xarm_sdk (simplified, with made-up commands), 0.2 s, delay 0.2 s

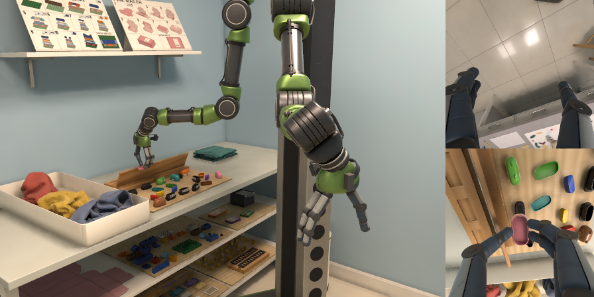R 461 -441 131, 0 2 -100, -49 87 2, 23, tips 0 -20 145, 12 20 146, -12 21 147. L 253 740 270, 0 0 -100, -100 0 0, 126, tips 0 75 145, 12 -74 147, -12 -74 147. Base. Camera 732 1392 632, -33 -92 -23, -94 34 -1
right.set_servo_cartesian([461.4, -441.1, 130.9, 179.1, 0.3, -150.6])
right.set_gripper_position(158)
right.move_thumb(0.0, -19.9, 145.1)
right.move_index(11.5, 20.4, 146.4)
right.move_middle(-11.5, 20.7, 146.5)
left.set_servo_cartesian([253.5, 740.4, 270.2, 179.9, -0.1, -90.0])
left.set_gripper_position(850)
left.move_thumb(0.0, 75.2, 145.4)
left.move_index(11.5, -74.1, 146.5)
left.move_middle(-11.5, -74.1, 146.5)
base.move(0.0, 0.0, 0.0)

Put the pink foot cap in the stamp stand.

right.set_servo_cartesian([447.5, -546.7, 131.4, 179.0, 0.3, -148.9])
right.set_gripper_position(57)
right.move_thumb(0.0, -12.0, 142.6)
right.move_index(11.5, 13.8, 144.5)
right.move_middle(-11.5, 13.8, 144.5)
left.set_servo_cartesian([253.7, 740.8, 270.1, 179.9, -0.2, -90.0])
base.move(0.0, 0.1, 0.0)
